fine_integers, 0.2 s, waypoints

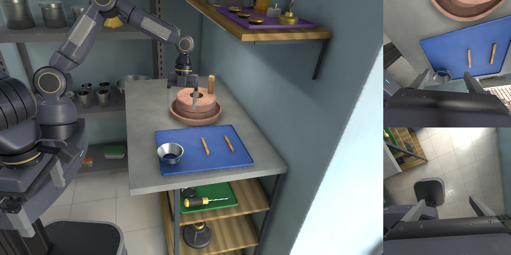R 291 -308 231, 0 0 -100, 0 -100 0, 110. L 518 244 162, -2 -32 -95, 100 -9 0, 84. Camera 585 -634 653, -2 83 -56, 100 5 3
29117,-30816,23075,31392,-9,-25,11000,51766,24422,16151,21398,19581,-3430,8436

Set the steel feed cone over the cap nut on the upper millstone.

29128,-30825,23087,31403,-8,-7,11000,50445,18385,14362,24367,17810,-2289,11000
